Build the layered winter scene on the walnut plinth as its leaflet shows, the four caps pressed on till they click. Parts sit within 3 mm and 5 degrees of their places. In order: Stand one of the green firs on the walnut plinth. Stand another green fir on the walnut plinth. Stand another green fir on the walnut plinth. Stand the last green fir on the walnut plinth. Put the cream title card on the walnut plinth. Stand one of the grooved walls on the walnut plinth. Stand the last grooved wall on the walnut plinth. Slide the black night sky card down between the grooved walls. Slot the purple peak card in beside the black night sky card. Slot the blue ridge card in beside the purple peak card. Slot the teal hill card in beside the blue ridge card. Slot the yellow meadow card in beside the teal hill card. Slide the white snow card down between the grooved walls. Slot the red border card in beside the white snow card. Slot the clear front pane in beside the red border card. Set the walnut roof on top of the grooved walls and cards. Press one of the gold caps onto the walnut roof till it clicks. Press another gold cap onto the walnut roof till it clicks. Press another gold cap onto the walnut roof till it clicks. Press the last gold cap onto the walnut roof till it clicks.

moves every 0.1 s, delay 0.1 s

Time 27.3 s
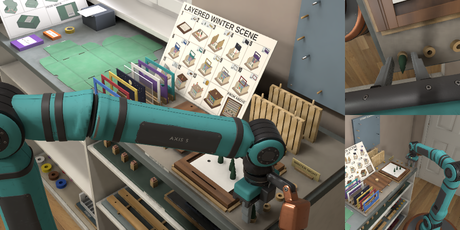C536 R546713439500600500576499565016

hold
R499495500
R499489500
R497481503
R493475507
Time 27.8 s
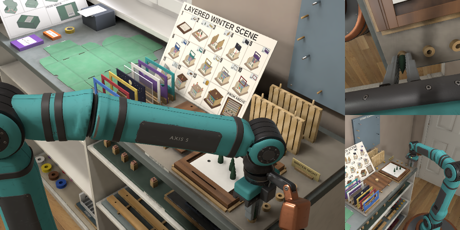C536 R546711439500600500576499565014

R485471517
R476468529
R468466540
R464467547
R464467551
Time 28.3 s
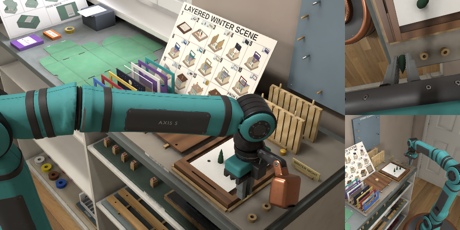C536 R539700448501600500576499565014

R468467554
R473466556
R479468557
R484476554
R487490549
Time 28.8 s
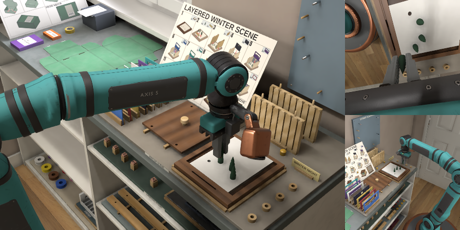C536 R526685473501600499576500565014

R490511540
R492535530
R495549519
R497552511
R498543505
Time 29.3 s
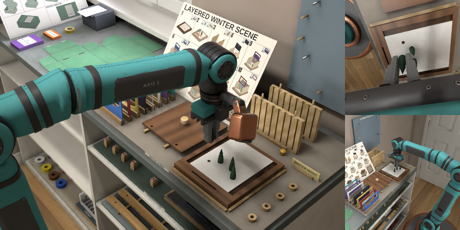C536 R522695488500600500576500565014

R498532501
R498519500
R499509499
hold
hold
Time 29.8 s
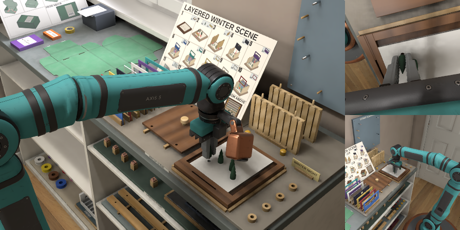C536 R522706489500600500576500565014

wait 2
R499501500
R500503499
R500505499
R500506499
R499506499
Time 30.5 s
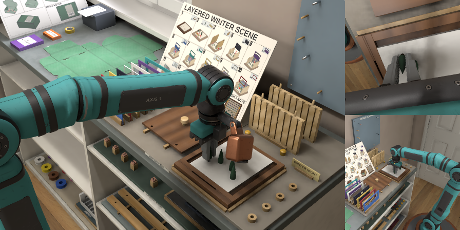C536 R522708489500600500576500565014

R499506499
R499506499
hold
hold
hold
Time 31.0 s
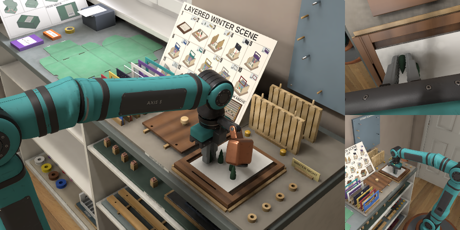C536 R522710488500600500576500565014

R499499500500500500510
hold
hold
hold
R500498500
R500492499
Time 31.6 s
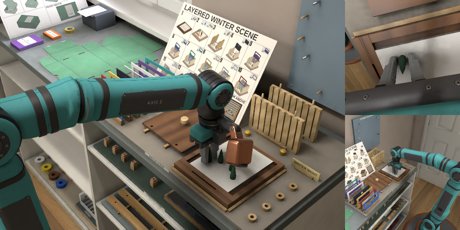C536 R522710489500600500576500565024

R500483499
R500469499
R502456499
R506444499
R512440498
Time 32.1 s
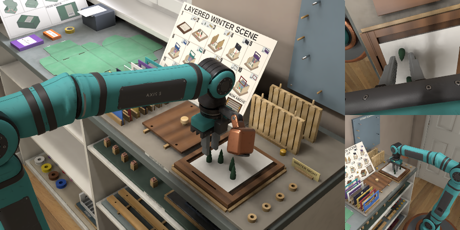C536 R523697488500600500576500565024

R522443497
R532453496500500500497
R544473495
R553493494
R559512493
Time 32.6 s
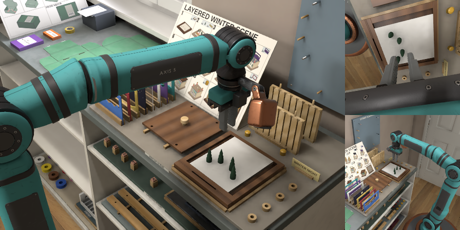C536 R538680487500600500576499565021

R561522493
R560527493
R560528492
R560528492
R560529492
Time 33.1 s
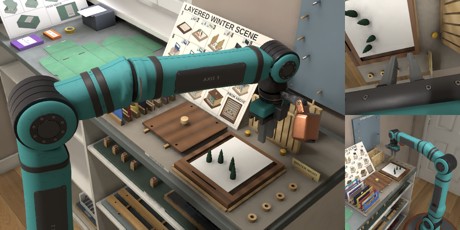C536 R564691484500600500576500565021

R558528493
R554527494
R545524495
R535521496
R521516497
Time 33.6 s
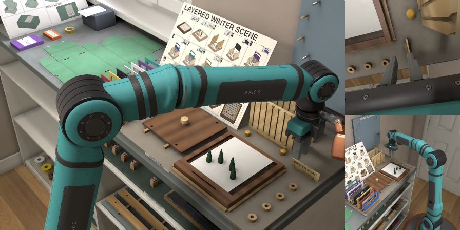C536 R586702482500600500576500565021

R510512498
R503507499
hold
hold
hold
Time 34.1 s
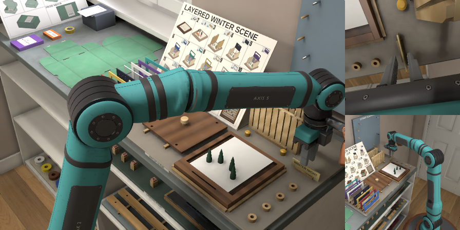C536 R589706481500600500576500565021

R499500500
R499506500
R499513500
R499517499
R499517499
R499511499
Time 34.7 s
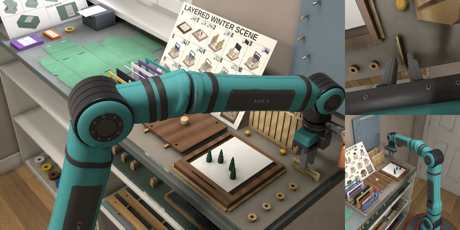C536 R589710481500600500576500565021

hold
hold
hold
R499499500500500500479
hold
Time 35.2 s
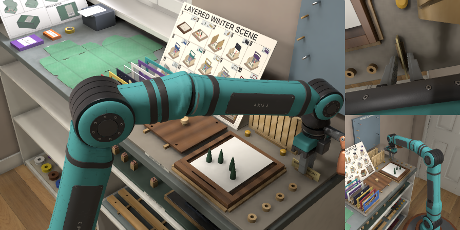C536 R589713481500600500576499565018

hold
hold
R499495500
R499489500
R498483500
R495480499
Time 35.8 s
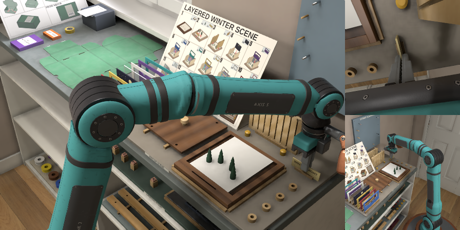C536 R589711481500600500576500565002

R486479498
R473478495500500499500
R458478493
R447479491501500498500
R441479490501500498500
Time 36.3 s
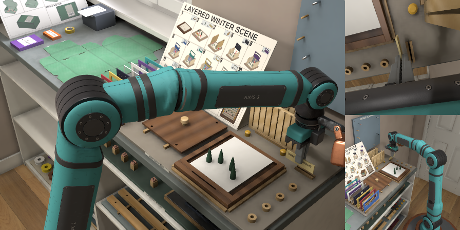C536 R579702479501600500576499565002

R438480490501500497500
R437481490
R436482490501500498500
R437482489501500498500
R437481489501500498500
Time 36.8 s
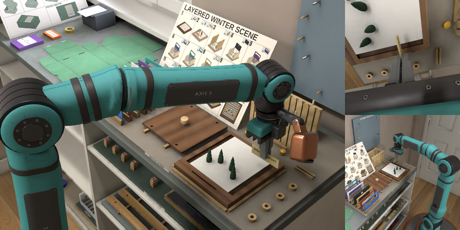C536 R553695475506600502576495565002

R437484489501500498500
R436488489501500498500
R440500490501500498500
R447514491501500498500
R460528493
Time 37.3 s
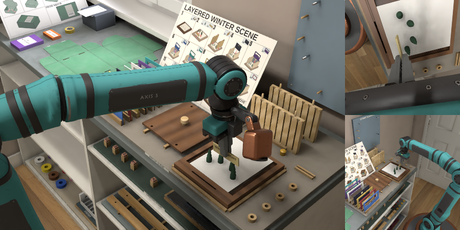C536 R526690471509600503576491565002

R474536495
R486534497
R494527499
R498516500
hold
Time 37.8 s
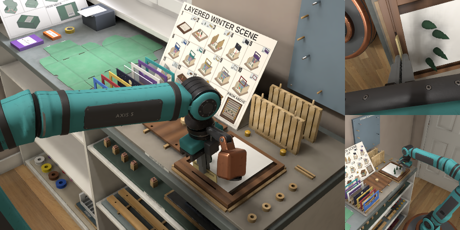C536 R517704469510599504576490565002

hold
R499499499
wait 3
R499500500
R499502500
R499504500
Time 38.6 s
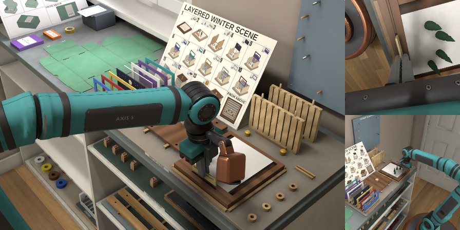C536 R517705469510599504576490565002

R499504500
R499503500
R498502499
R497501498
R498502499498500503500
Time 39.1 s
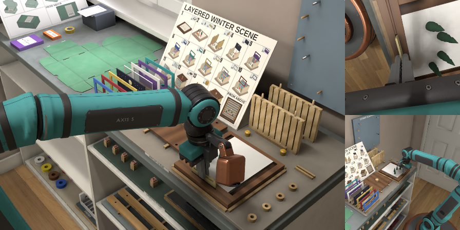C536 R517707469510599504576490565002

R499503500495500507500
R500504501495500508500
R500505501497500507500
R500504500500500504500
R500504499
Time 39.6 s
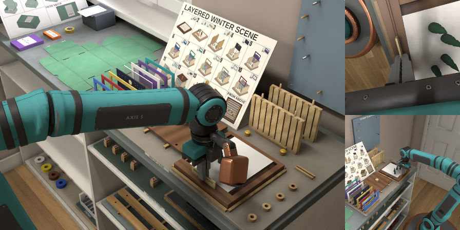C536 R517709469501600499576500565002

hold
hold
hold
R499500500500500500512
hold
hold
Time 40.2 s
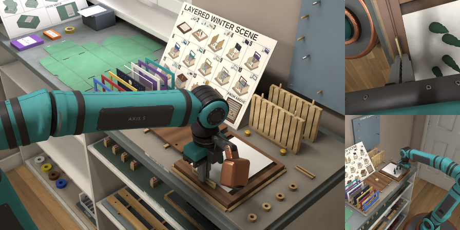C536 R517710469500600500576500565013

hold
R499496500
R499490500
R501480501
R505467505
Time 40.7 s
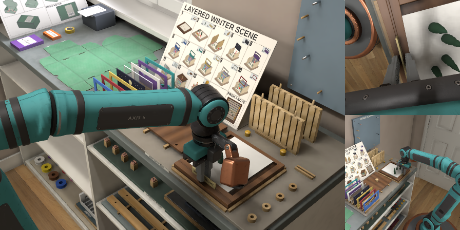C536 R517707470500600500576500565014

R513459511
R524456521
R534460530500500500526
R541467537
R546474541
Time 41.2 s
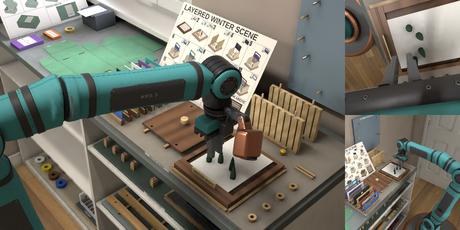C536 R528691479501600500576500565039

R548480543
R549483544
R549484544
R548484544
R549484543
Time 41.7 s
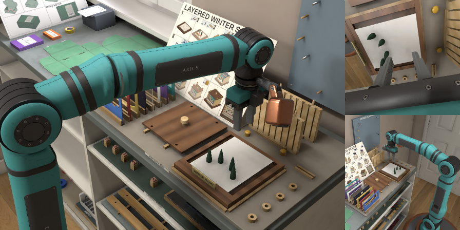C536 R549683498500600500576500565040

R548485543
R547486542
R543488538
R536491532
R527495524
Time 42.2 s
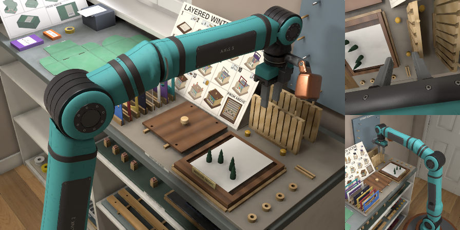C536 R569677515500600500576500565040

R516501514
R508504507
hold
hold
R500500499
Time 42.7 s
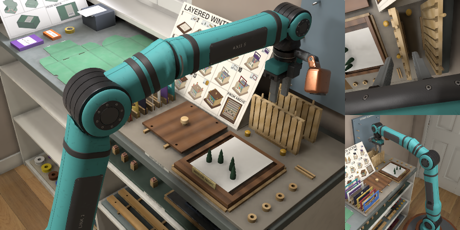C536 R573678519500600500576500565040

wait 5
R499499498
hold
hold
hold
R499506499
R500514499
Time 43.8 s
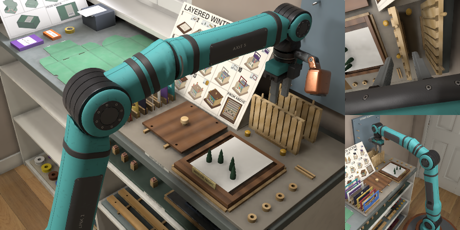C536 R573678519500600500576500565040

R500525499
R500532499
R499531499
R499523499
R499512499
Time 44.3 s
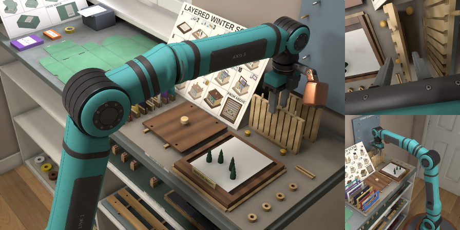C536 R573689519500600500576500565040

hold
hold
hold
R499499500500500500460
hold
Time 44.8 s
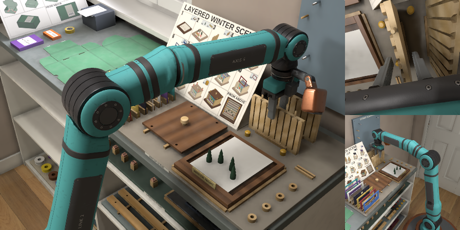C536 R573692519500600500576500565038

hold
hold
R499495499
R499489499
R499481499
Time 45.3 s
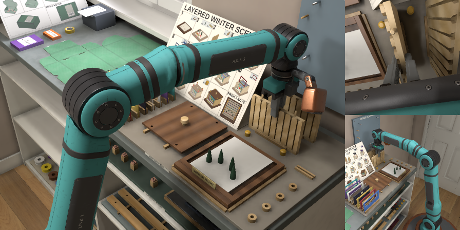C536 R573692519500600500576500565014

R499477497500502500500
R497478494500505500500
R495482489500510501500
R492487483500514501500
R491492478499519502500
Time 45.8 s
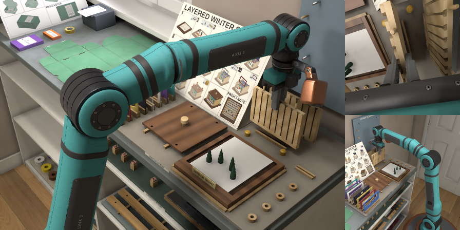C536 R572684516500600500582500557014

R489494475499521502500
R489496475499523502500
R489496475499523501500
R489497474499523501500
R489496474499523501500
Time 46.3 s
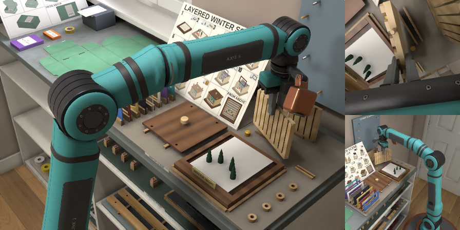C536 R568683505497600499596503526014

R489497475499523502500
R489496475499523502500
R489497474499523502500
R488497474499522502500
R488496474499523502500
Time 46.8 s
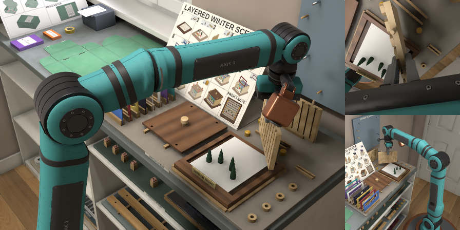C536 R563682494494600500600505492014

R489497475499523502500
R489497476499523502500
R489497475499523501500
R488496475499523501500
R488497475499523502500
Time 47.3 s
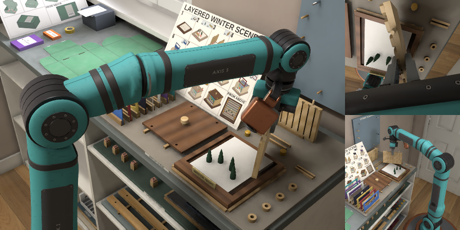C536 R559681485492600501592507461014

R489496475499523502500
R489498476499522502500
R490499477499521502500
R491499479499518501500
R492500483499515501500
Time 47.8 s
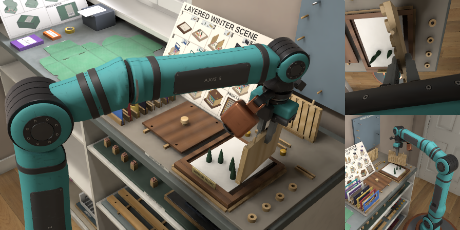C536 R554681474490599502572509431014

R494503488499511501500
R496507494
R498507497
R499505499
hold
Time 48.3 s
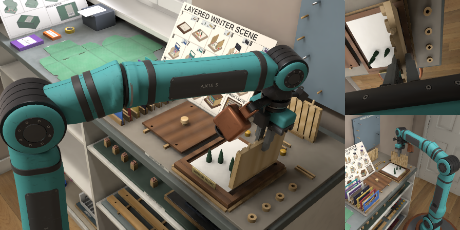C536 R553684471489599502565509424014

R499499500
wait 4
R499500500
R500502500
R500503500
R500503500
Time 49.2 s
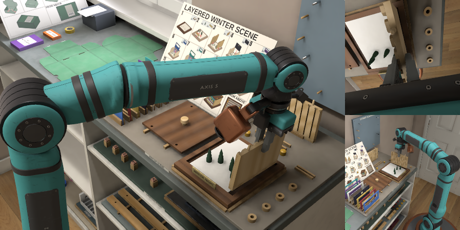C536 R553685471489599502565509424014

R501502499
R501501498
R500500499499501498500
R498500501498501497500
R497499503496500495500
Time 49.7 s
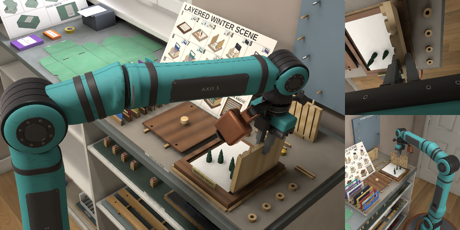C536 R554686470490599502565508424014

R497500504495500495500
R497501504496500495500
R497502503
R497504501500500497500
R497504500502500497500
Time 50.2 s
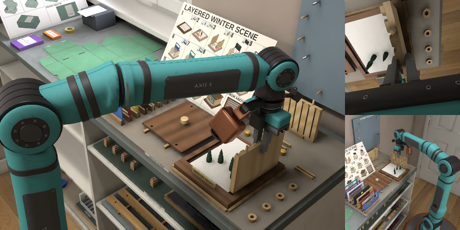C536 R553687472496600497565500424014

R497504499503500497500
R496504498503500497500
R497503498
R497501499
R498499499500500499500
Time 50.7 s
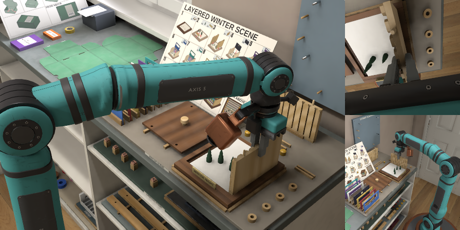C536 R552689471500600500565500424014

hold
hold
R499499500500500500512
hold
hold
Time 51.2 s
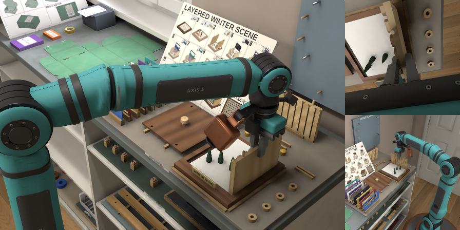C536 R551689471500600500565500424025

hold
hold
R499493500
R499486500
R501473502500498500500
R504462506500495500500
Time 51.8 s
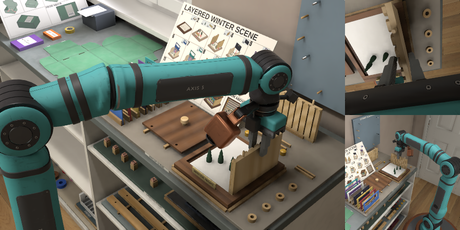C536 R552686472500600500565500424026

R510461513500489500500
R515467519500484500514
R519479524500479500500
R521489527500477500500
R522495529500476500500
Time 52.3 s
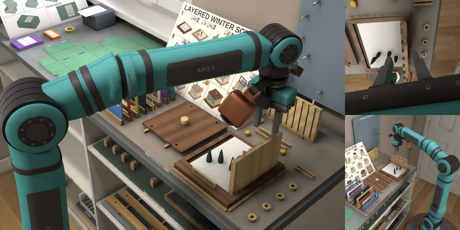C536 R558673480500600500581500442040

R522499529500476499500
R523500529501476499500
R522500529501476499500
R523500529500476500500
R523500529500476500500
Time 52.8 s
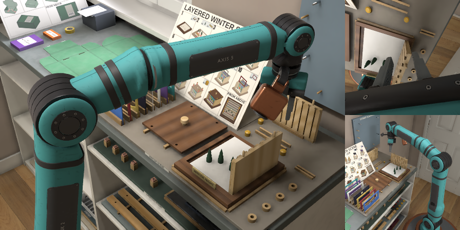C536 R568673492500600500597500475040

R523501529500476500500
R522501529500476499500
R522500528500476499500
R522500528501476499500
R522500529501476500500
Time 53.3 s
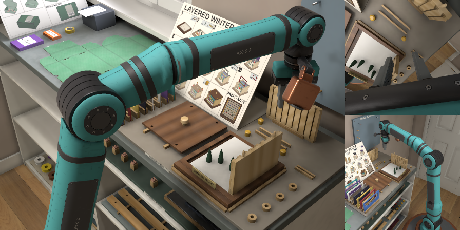C536 R579674505500600500599500511040

R522501529501476500500
R523501529500476500500
R523501528500476499500
R522501528500477499500
R521502527500478499500
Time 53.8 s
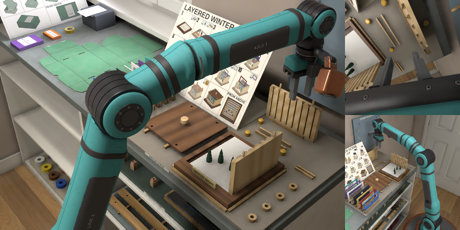C536 R589675518500600500589500546040

R518502524500481500500
R515503519501484500500
R510505513501489500500
R505507506501493499500
R502506502
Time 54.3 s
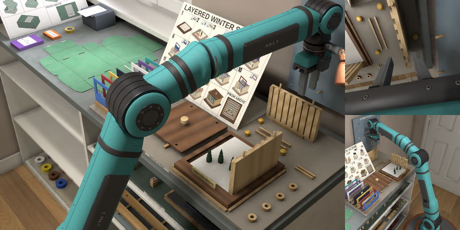C536 R595677526500600500576500564040

R500503500
R500500500500500500500
hold
hold
R499505499
